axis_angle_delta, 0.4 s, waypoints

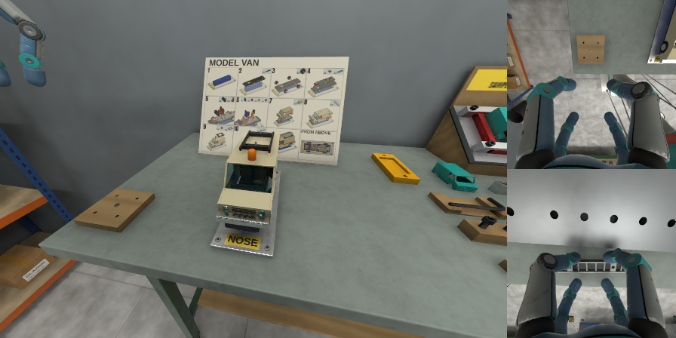R 181 -798 22, 1 0 -100, -79 -61 -1, 46, tips 0 -29 123, 30 0 123, 0 30 123, -30 0 123. L 353 278 239, 0 0 -100, 58 -81 0, 60, tips 0 37 123, 37 0 123, 0 -37 123, -37 0 123. Base. Head 1 32. Camera 166 1 250, 85 1 -53, 1 -100 0

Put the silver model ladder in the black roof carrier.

right position: 0.0 0.1 -1.4; rotation: -0.52 -0.32 0.79 0.1; gripper: 3.3; thumb: 0.0 0.7 0.0; index: -0.7 0.0 0.0; middle: 0.0 -0.6 0.0; ring: 0.6 0.0 0.0
left position: 0.0 0.0 0.0; gripper: 6.0; index: 0.0 0.0 0.0; middle: 0.0 0.0 0.0; ring: 0.0 0.0 0.1
base: 0.0 0.0 0.0
head: -0.1 0.0
